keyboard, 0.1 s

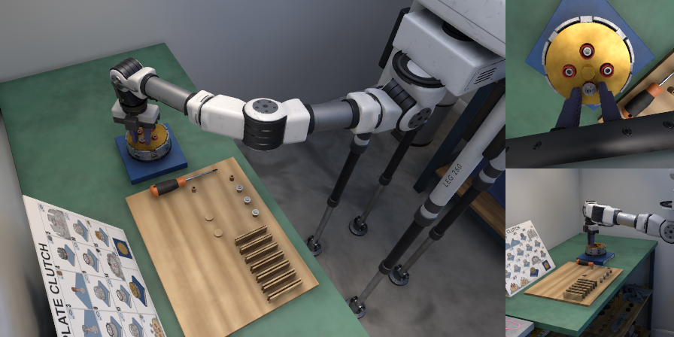R -257 830 750, -1 100 0, 99 1 -16, 26. Base. Camera 933, 5 78 62, 100 -7 0

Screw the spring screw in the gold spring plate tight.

> d1 q11
